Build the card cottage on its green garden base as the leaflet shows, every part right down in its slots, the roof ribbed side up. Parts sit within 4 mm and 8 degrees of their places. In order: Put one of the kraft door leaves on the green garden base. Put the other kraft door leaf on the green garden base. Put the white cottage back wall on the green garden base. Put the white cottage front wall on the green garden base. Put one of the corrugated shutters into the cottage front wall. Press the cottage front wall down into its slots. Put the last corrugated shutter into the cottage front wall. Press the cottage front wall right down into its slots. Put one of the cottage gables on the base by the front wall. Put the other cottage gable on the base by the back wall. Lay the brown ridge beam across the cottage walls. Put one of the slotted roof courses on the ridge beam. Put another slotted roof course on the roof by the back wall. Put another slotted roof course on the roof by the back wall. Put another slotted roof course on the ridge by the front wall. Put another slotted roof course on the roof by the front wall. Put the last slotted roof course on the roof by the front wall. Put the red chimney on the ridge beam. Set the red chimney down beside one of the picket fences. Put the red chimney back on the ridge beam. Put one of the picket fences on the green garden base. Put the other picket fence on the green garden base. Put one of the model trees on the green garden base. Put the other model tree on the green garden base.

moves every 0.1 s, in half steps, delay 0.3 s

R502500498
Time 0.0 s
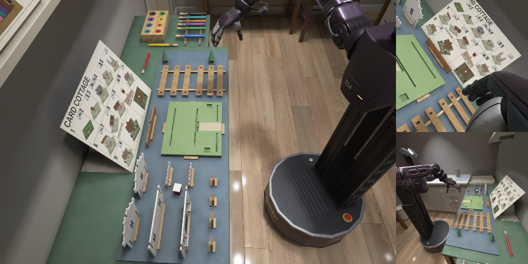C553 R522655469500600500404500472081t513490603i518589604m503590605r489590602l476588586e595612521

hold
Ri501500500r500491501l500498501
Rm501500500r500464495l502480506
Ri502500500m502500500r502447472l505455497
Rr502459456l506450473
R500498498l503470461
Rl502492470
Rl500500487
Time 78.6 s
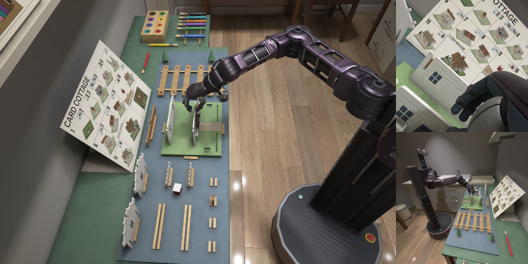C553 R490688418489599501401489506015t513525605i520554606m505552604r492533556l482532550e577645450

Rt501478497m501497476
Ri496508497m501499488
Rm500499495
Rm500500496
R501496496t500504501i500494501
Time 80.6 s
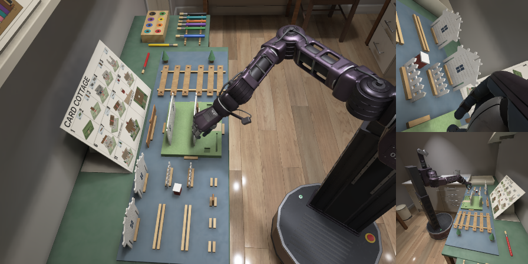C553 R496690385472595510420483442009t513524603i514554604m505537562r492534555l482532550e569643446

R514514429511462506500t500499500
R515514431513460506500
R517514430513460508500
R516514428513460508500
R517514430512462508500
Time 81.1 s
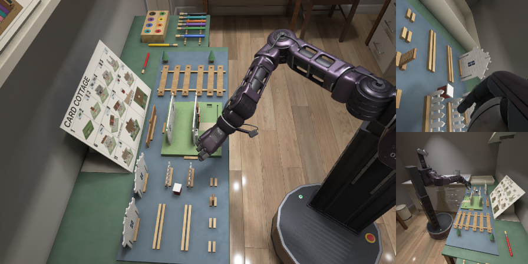C553 R499693370464593510442486420017t513519604i513560606m505536562r492534555l482533550e563643441

R517514430512460508500
R517516430513460508500
R515522433513462506500
R514528439511466506500
R511532456507476505500
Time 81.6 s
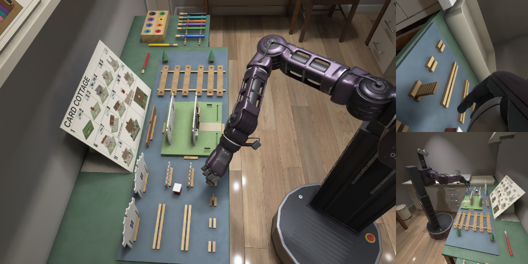C553 R503697351454588506476494403017t513518604i513560606m505536562r492534555l482533550e552643431

R508530474505486503500
R505520491
hold
hold
hold
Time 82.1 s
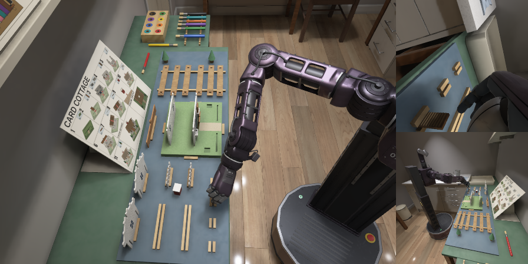C553 R505704342450586503494500400017t513518604i513560606m505536562r492534555l482533550e546644424

hold
R500506498
R500514498502500500500
R500520498
R502520500
R502512500
hold
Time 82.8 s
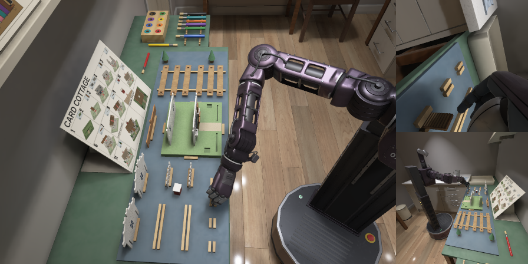C553 R505706342450587503494500400017t513518604i513560606m505536562r492534555l482533550e546644423

hold
Rt500505500i500494500
hold
R502500500t500505500i500494500
Rt500504500i501494500
Rt500501500i500496499
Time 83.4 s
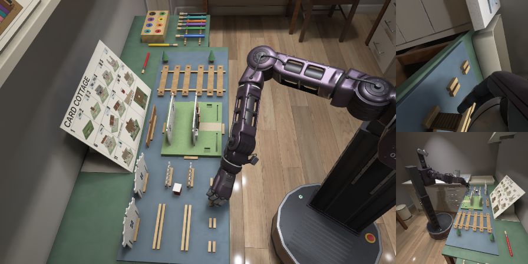C553 R505708342450587504494500400013t513521604i513557606m505536562r492534555l482533550e546644422

Rt501505498i501492497m500500499r500500499l500500499
R502498498t501509498i501491497m500500497r500500497l501500498
R502492498
R502482498t501510498m500500497r500500498l501500498
R502476500i501492498m500500497r500500498l501500498
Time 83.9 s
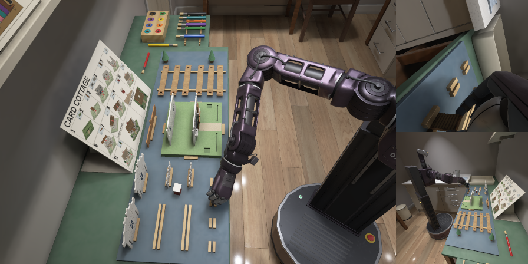C553 R505708342450587504494500400010t513522604i513553605m505537562r492534555l482533550e546644422

R502476500r500500498
Rm500500497r500500498l500500498
R502494498
Ri501491497m500500498r500500498l500500498
Rm500500498r500500498
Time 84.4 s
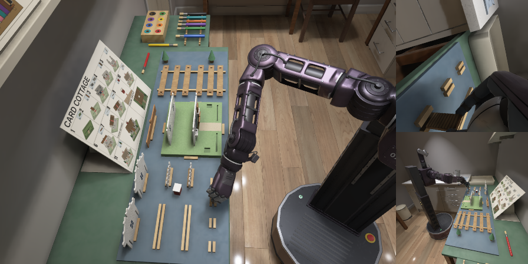C553 R505704342450587504494500400009t513523604i513553605m505537557r492534551l483533547e546644424

hold
R502492502
R501482504m500501499r499501499l500501499
R498472523
R495468552500500502500
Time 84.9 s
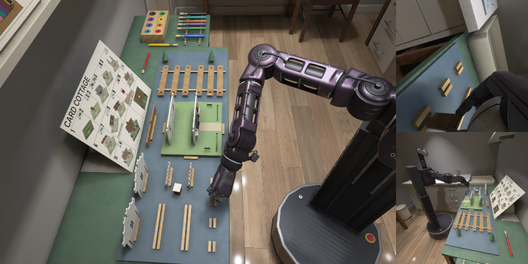C553 R505704342450587504494501400009t513523604i513553605m506537554r492534549l483533544e546644424

R490470583501500504500
R489478601501500506500e562490569
R486482610501500506500e568494566
R484484612501498506500
R485486614501498506500
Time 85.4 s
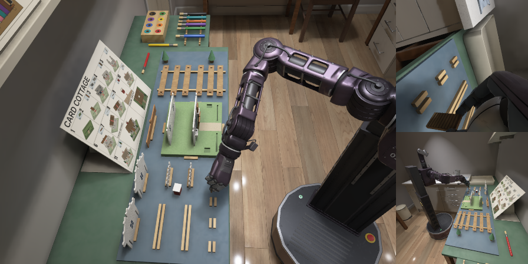C553 R503697353449586504494501400010t513523604i513553605m506538553r491534548l482534544e555641434

R483486614501500506500
R483486614501500506500
R482486612501500506500e556522533
R483490604501498506500
R482500588
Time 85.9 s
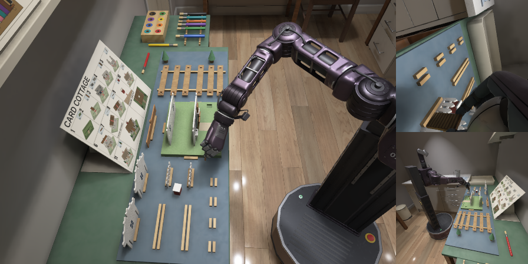C553 R499693382444583504494500400010t513523604i513553605m506538553r491534548l482534544e571639447

R482510564501498504500
R482518536
R486516514
hold
R500502498
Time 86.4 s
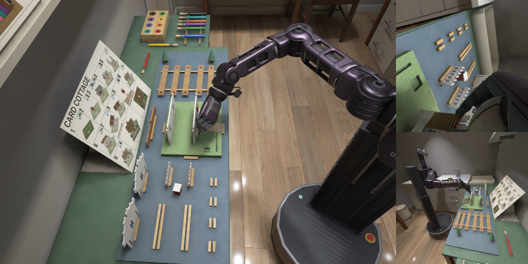C553 R494693403441581503495500400010t513523604i513553605m506538553r491534548l482534544e579646450

hold
hold
R497502496504504499500
R497504494
R497504494504504499500
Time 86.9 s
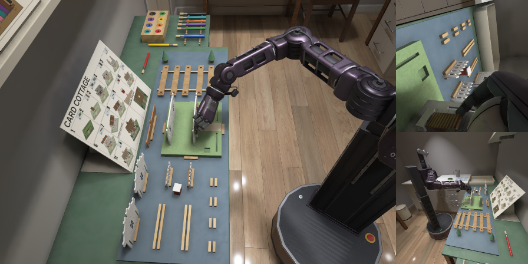C553 R493695405441581503495500400010t513523604i513553605m506538553r491534548l482534544e578647450

hold
hold
hold
R500504498500500498500
R500510498
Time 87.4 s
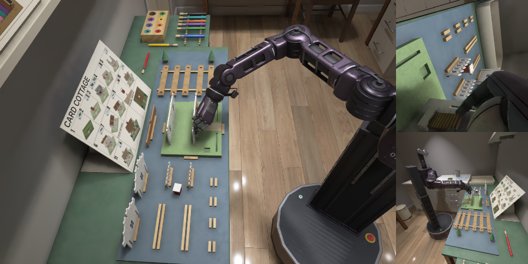C553 R492696404442581506493503400010t513523604i513553605m506538553r491534548l482534544e577645450

R500514498
R500512498
R502508498
R502506498502500498500
hold
R498504498
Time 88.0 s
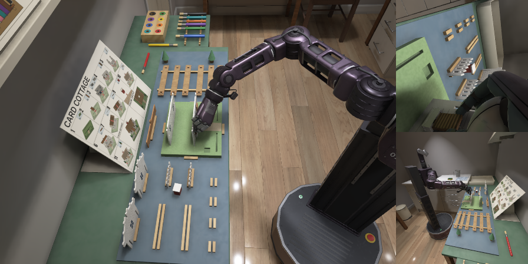C553 R492698404442581506493502400010t512523604i513553605m506538553r491534548l482534544e577646449

hold
R500506498
R500508498499500496500
hold
R500508498
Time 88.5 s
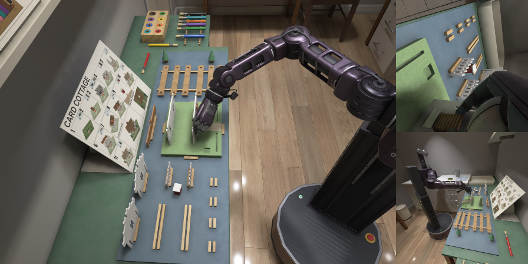C553 R492698404443582506493503400010t512523604i513553605m506538553r491534548l482534544e576646449

Ri501492498r500501499l500501499
hold
hold
R500508498499500496500
hold
R498508498
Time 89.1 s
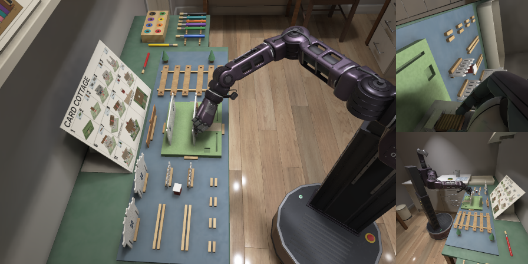C553 R492699404444583506493502400010t512523604i513553605m506538553r492535547l482535543e576646449

hold
hold
hold
Rt501505499i501496499
Rt499500500i500499500
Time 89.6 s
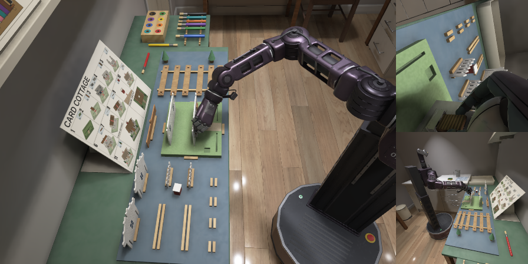C553 R492699405445583506493502400010t512523604i513553605m506538553r492535547l482535543e575646449

Rt500498500i500502500
Rt500497500i500503500
hold
Ri500502500
Rt501500500m500499504r500498502l501498502
Ri500501500m500500505r500499505l500499505
Rm500500505l500499503
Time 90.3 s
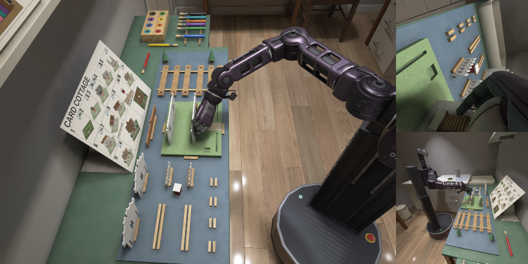C553 R492700405445584506493502400014t511520604i513557605m506538553r492535547l482535543e575646449

Rm500501503r500500503l500500502
Rm500500502r500500502l500500501
Rm500500502
R506494497r500500502l500500501
R511484496m500500502l500500501
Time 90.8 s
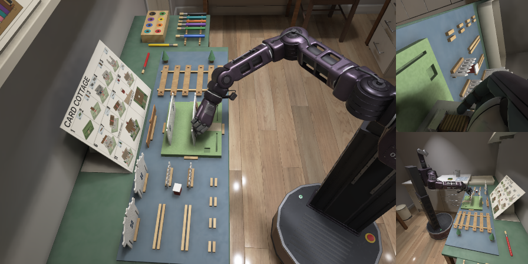C553 R492700405445584506493502400015t512520604i513558605m506537559r492534553l482533547e575646449

R517476495r500500502l501500501
R518472497l501500501
R512476498m500499501l500500501
Rl500500501
hold
hold
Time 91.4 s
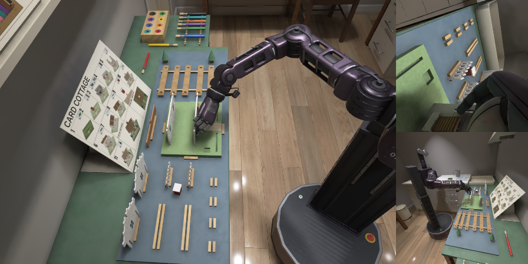C553 R494696404445583506493502400015t512520604i513558605m506537561r492534555l482533549e578645450

hold
R501498496i500501500
Rt513504500i500510500m499501503r500500501
Rt534521493i501530497m498509527r500500514l501498504
Rt542538481i504546487m496545543r497522541l497505524
Rt529549468i507545480m498583523r494566538l489535537
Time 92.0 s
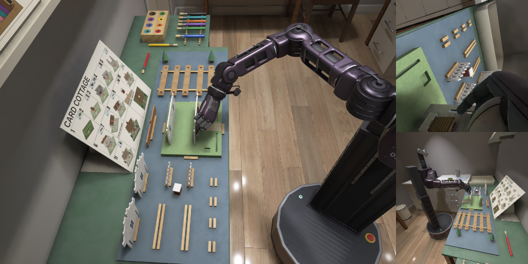C553 R495694404445584506493502400015t513520604i513559605m506536562r492534555l482533550e578644450

Rt500549463i507529482m500580493r494582511l480562520
Rt490530477i506514488r497562485l487561497
Rt491512492i503504496m501509493r500519490l496528491
Rt496501501i502498503m501492506r500503498l500509494
Rt496494508i502491509m500458518r501477513l501495504
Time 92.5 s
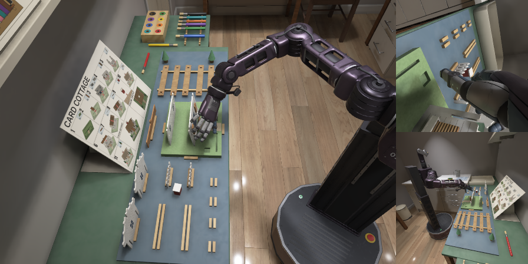C553 R495694404445584506493502400026t556579568i520616586m503620594r485605595l466579587e578644450

Rt490489512i502480515m501421498r504435506l506468510
Rt483484512i502483511m501424463r506420471l514438492
Rt482488507i501485508m500456452r505446450l514445466
Rt489493502i500493504r502483458l513474460
Rt496498500i500495502r500500483l505496479
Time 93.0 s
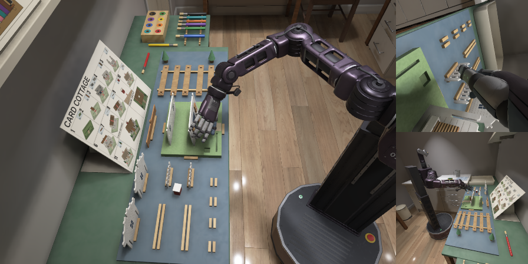C553 R495694404445584506493502400000t542577575i524603596m505558600r488566600l468573588e578644450

Rt499498500m500500494r500501495l500501493
R502500498500500498500l500500498
R504494501495508497500l500500498
R507490505491518497500t500499500l500500498
R512494510487528496500
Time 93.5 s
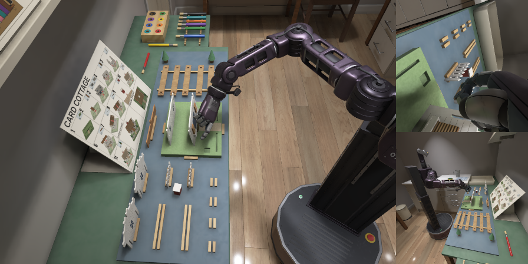C553 R495694404445584506493502400000t528567579i524592602m504533556r492531550l481531548e578644450

R516500511485534494500
R516504513483536495500
R516506513483536495500
R515506516483538495500
R515508516483538495500
